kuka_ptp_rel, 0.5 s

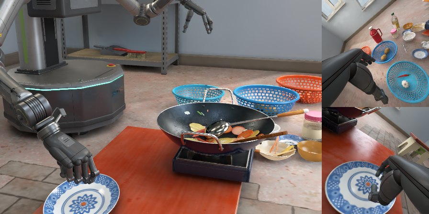R joints -3 50 64 71 -37 -24, 473 -715 109, 1 5 -100, 99 -13 0, 16, tips 21 31 128, 21 79 130, 7 51 88, -12 48 79, -25 47 71. L joints 14 53 121 45 -88 28, 566 451 421, 0 0 -100, -100 0 0, 114, tips 18 13 147, 25 -124 148, 5 -125 149, -15 -125 145, -33 -123 122. Torso joints 208. Camera 975 -1531 652, -28 91 -32, 96 30 0

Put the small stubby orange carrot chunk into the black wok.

R: PTP_REL {A1 2.23, A2 -1.73, A3 -5.87, A4 3.02, A5 1.10, A6 -5.81}
R: GRIP(13.8)
R: SET_thumb({thumb_x -0.7, thumb_y 0.1, thumb_z -0.1})
R: SET_index({index_x 0.4, index_y -1.7, index_z -0.2})
R: SET_middle({middle_x 0.1, middle_y -0.3, middle_z 1.0})
R: SET_ring({ring_x 0.2, ring_y 0.1, ring_z -0.7})
R: SET_little({little_x -0.7, little_y -0.1, little_z -0.5})
